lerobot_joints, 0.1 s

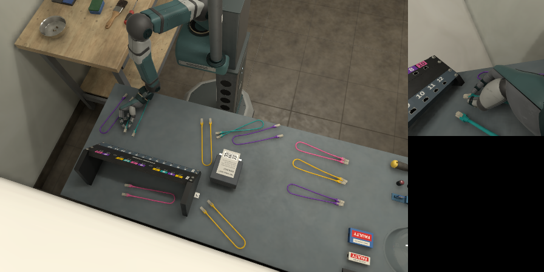R joints -63 61 119 -73 77, 294 530 865, -19 91 -36, 98 20 0, 2, tips 15 35 124, 16 58 125, 7 44 64. Torso joints 667. Base. Camera -294 938 2090, 16 -35 -93, -95 -29 -5
{"j1.pos": -62.6, "j2.pos": 61.0, "j3.pos": 118.9, "j4.pos": -73.1, "j5.pos": 76.9, "grip.pos": 2, "thumb_x.pos": 15.1, "thumb_y.pos": 34.8, "thumb_z.pos": 124.1, "index_x.pos": 16.5, "index_y.pos": 58.2, "index_z.pos": 125.2, "middle_x.pos": 6.5, "middle_y.pos": 44.4, "middle_z.pos": 64.1, "t1.pos": 666.8, "forward.pos": 0.0, "left.pos": 0.0, "turn_left.pos": 0.0}

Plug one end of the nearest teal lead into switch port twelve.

{"j1.pos": -60.0, "j2.pos": 58.2, "j3.pos": 120.3, "j4.pos": -69.7, "j5.pos": 76.2, "grip.pos": 0, "thumb_x.pos": 16.0, "thumb_y.pos": 41.1, "thumb_z.pos": 122.8, "index_x.pos": 16.5, "index_y.pos": 52.2, "index_z.pos": 123.2, "middle_x.pos": 6.5, "middle_y.pos": 45.2, "middle_z.pos": 63.5, "t1.pos": 666.8, "forward.pos": -0.1, "left.pos": 0.0, "turn_left.pos": 0.0}
